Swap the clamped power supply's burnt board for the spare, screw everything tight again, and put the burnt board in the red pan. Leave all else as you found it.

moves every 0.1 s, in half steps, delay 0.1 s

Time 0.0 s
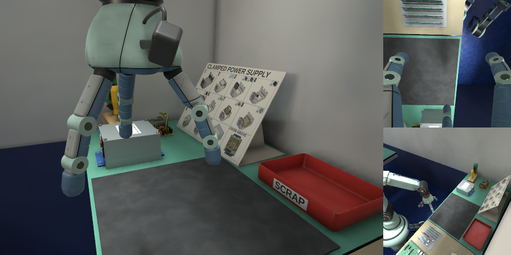C518 R486529314500600500400500505142t500418647i571541647m429541647e461424243

hold
B500501499
B501503497
B503505493
B504508490
B505511486
B506514483
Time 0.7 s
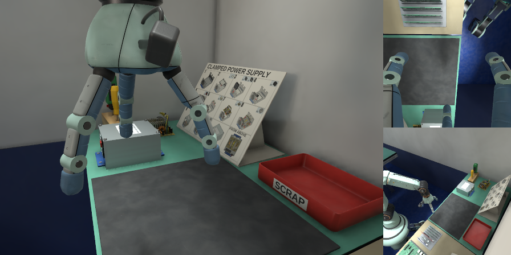C518 R486529315500600500400500507142t500418647i571541647m429541647e459424244

B507516480
B508518477
B510521474
B511523472
B512525468
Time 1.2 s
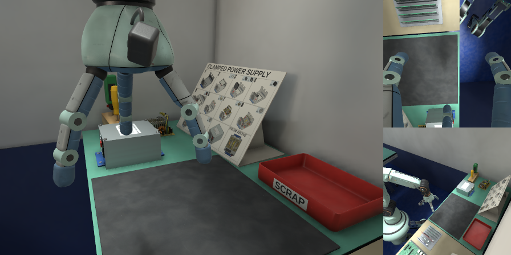C518 R483529317500600500401500515142t500418647i571541647m429541647e451424249

B513527466
B514529463
B515531461
B515532460
B516534458
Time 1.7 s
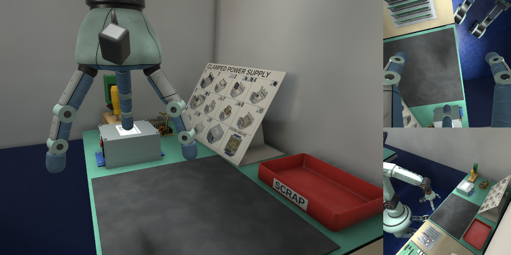C518 R480529322500600500404500529142t500418647i571541647m429541647e439424259

B517534456
B518536454
B518537453
B518537453
B519538452
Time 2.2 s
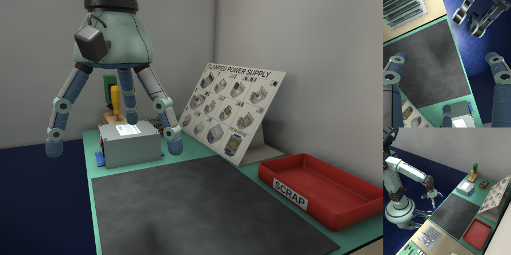C518 R477529329500600500410500544142t500418647i571541647m429541647e425424273

B519538452
B519539451
B519539451
B518538452
B518537452
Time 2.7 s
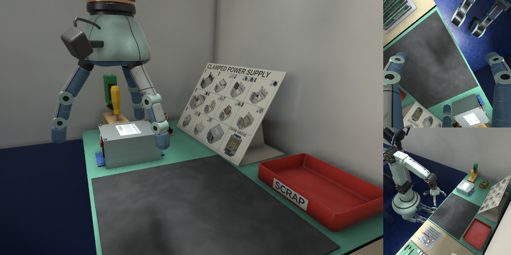C518 R474529337500600500420500560142t500418647i571541647m429541647e414424292

B518536453
B518536454
B517536455
B517535456
B516534458
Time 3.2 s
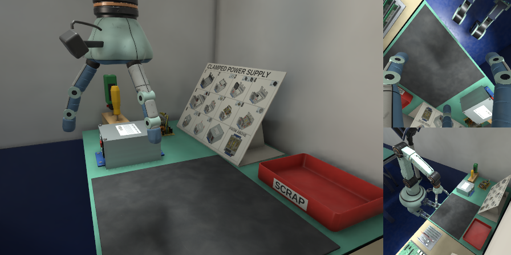C518 R474529344500600500432500574142t500418647i571541647m429541647e406424311

B515532460
B515531461
B514529464
B513526467
B511524469
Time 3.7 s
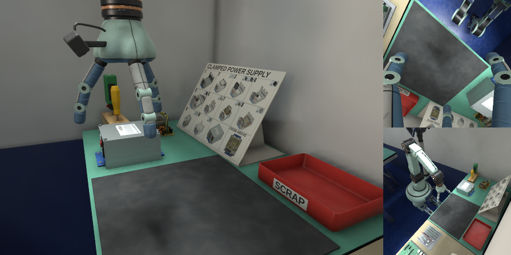C518 R474529351500600500445500583142t500418647i571541647m429541647e402424329

B510523471
B510521474
B509519477
B507516480
B506513483
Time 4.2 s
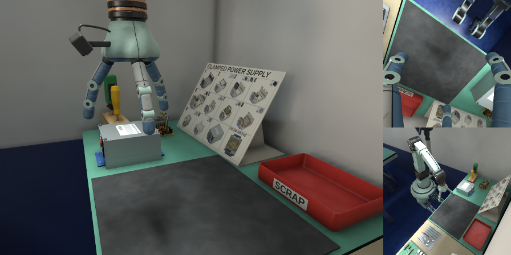C518 R476529356500600500454500589142t500418647i571541647m429541647e401424341

B505510487
B503508491
B502505494
B501502497
hold
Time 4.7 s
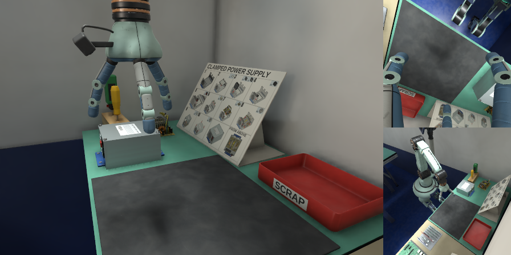C518 R476529358500600500458500591142t500418647i571541647m429541647e401424346

hold
hold
hold
R500498500
Re494508499
Re490516500
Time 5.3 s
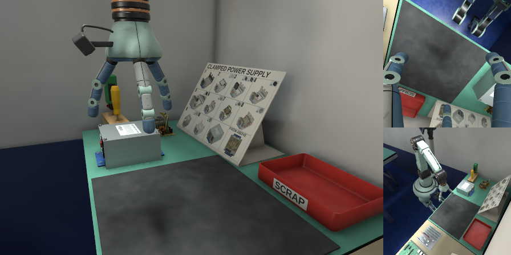C518 R476529357500600500458500591142t500418647i571541647m429541647e401424346

Re488524499
Re486528499
Re484534500
R500498500e484536500
R500498500e484538500
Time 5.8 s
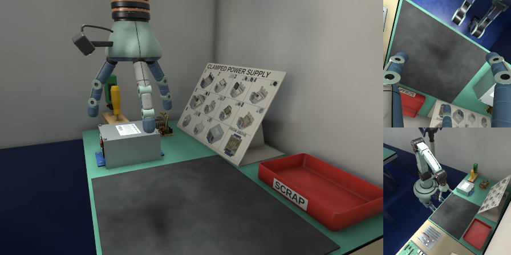C518 R476529357500600500458500591142t500418647i571541647m429541647e398431346

Re487536501
R500500500e489532502
Re491528502
R500502500e494522501
Re498514501
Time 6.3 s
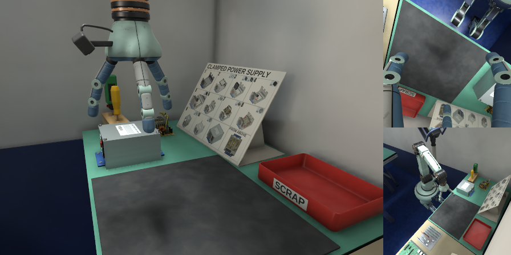C518 R476529357500600500458500591142t500418647i571541647m429541647e394440346

hold
hold
R499502504t500501500i499500500m501500500
R491498520500494500500t500512500i490494500m510494500
R484494541500488500500
